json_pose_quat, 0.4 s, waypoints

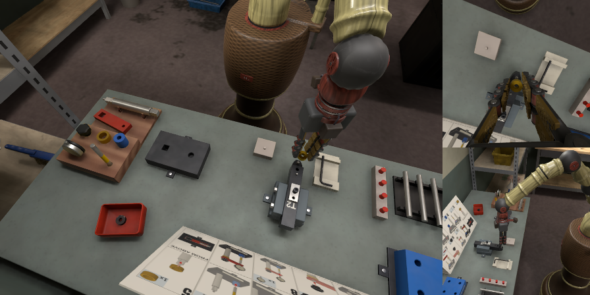R 589 322 114, 0 0 -100, -53 85 0, 24. Base. Camera 952 273 630, -45 -25 -86, -46 89 -1
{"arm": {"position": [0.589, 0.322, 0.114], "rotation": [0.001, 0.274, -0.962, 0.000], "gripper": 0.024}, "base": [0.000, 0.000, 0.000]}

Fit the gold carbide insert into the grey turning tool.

{"arm": {"position": [0.589, 0.322, 0.081], "rotation": [0.002, 0.269, -0.963, -0.004], "gripper": 0.020}}
